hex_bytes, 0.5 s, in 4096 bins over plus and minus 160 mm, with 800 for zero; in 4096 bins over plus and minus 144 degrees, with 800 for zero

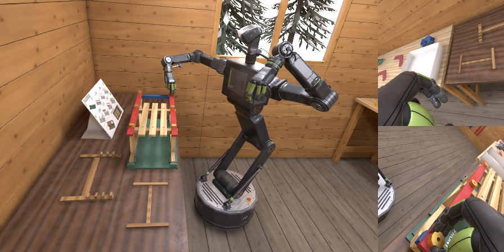R -84 610 1616, 0 100 1, 35 1 -94, 19, tips 15 30 124, 24 63 125, 6 64 125, -10 41 57, -21 40 52. L 302 351 911, -1 100 -1, 77 1 63, 33, tips 16 -23 124, 24 -71 126, 7 -71 125, -10 -40 66, -21 -39 60. Base. Camera 831, 4 48 87, 100 -7 0

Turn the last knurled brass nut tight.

8018137FE802807AEBF598008008008008008008008008007F48097FC7F68167E97FD8067FE800800800A8B800800800800800800800800800800800800800800800800800800
